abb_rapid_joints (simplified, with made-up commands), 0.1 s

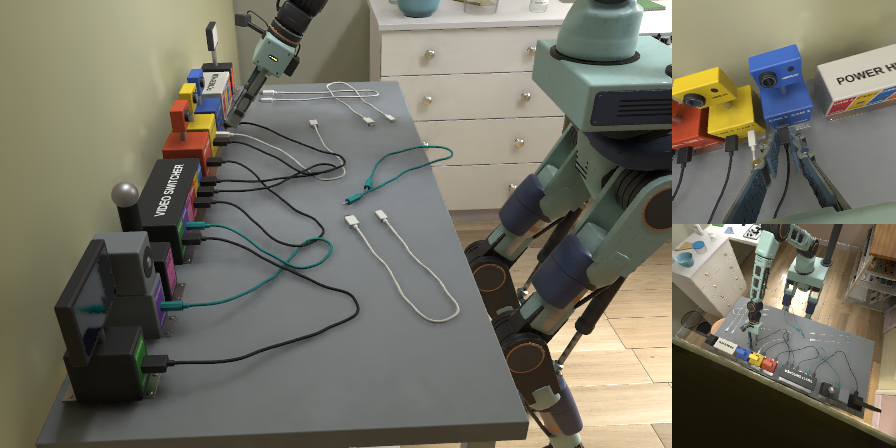R joints 14 47 1 99 -94 -7 82, 686 -117 851, 56 1 -83, 1 -100 0, 18. Torso joints 359. Base. Camera 516 1093 1313, -2 -86 -51, -100 3 -2
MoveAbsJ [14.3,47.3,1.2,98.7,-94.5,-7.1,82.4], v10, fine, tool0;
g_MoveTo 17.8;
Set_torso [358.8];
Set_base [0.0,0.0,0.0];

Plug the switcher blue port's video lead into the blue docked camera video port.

MoveAbsJ [13.4,47.9,0.2,97.6,-95.7,-7.7,84.4], v50, fine, tool0;
g_MoveTo 0.0;
Set_base [-0.1,0.0,0.0];
